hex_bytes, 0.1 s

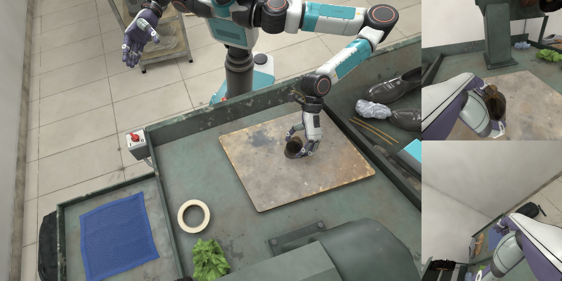R -260 502 584, 27 10 -96, -90 38 -21, 93, tips 15 -10 122, 21 103 119, 4 105 123, -13 105 119, -28 101 98. L 208 830 409, -48 85 -21, -41 -1 91, 59, tips 15 -10 123, 21 -83 123, 4 -84 123, -13 -83 119, -28 -84 106. Camera 904, -9 87 48, 99 11 0

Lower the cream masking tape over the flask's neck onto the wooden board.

8008008008008008000008008008008008008008008008008008008008008008007FB8027858008008004897FE8297FA8007D47FA8007CE7F98007D18008007D87ED
